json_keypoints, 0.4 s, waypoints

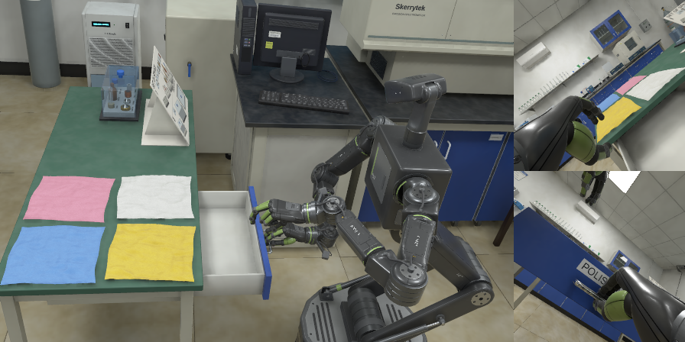R 442 12 694, 85 7 -52, 51 5 86, 0, tips 14 45 123, 17 54 125, 3 51 123, -10 43 56, -22 42 51. L 498 208 935, 58 -9 -81, -80 12 -58, 42, tips 15 -18 124, 24 -75 125, 6 -76 125, -10 -40 66, -21 -40 59. Base. Camera 666 1420 1918, -9 -83 -55, -99 5 9
{"right": {"points": [339.8, 4.1, 755.9, 437.0, 11.8, 685.2, 447.3, 12.8, 702.3], "thumb": [14.1, 44.9, 122.9], "index": [16.8, 54.1, 124.6], "middle": [3.4, 51.3, 123.3], "ring": [-9.9, 43.0, 55.9], "little": [-21.8, 41.7, 50.6]}, "left": {"points": [429.0, 218.7, 1032.5, 473.2, 211.9, 916.9, 523.2, 204.6, 953.2], "thumb": [15.0, -18.1, 124.2], "index": [23.9, -75.1, 125.2], "middle": [5.8, -75.5, 125.2], "ring": [-9.7, -40.2, 65.7], "little": [-21.5, -39.5, 59.5]}, "base": [0.0, 0.0, 0.000]}

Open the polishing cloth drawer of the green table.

{"right": {"points": [324.5, 3.3, 762.1, 422.3, 11.1, 692.3, 432.5, 12.1, 709.5], "thumb": [20.1, 77.6, 104.1], "index": [20.1, 36.3, 116.8], "middle": [5.2, 38.4, 115.1], "ring": [-10.0, 43.2, 55.7], "little": [-21.4, 41.7, 50.5]}, "left": {"points": [428.2, 218.6, 1032.9, 472.4, 211.9, 917.2, 522.7, 204.5, 953.8], "thumb": [14.7, -18.0, 124.0], "index": [23.9, -74.7, 125.2], "ring": [-9.8, -40.2, 65.5], "little": [-21.4, -39.6, 58.8]}, "base": [0.1, -0.1, 0.000]}
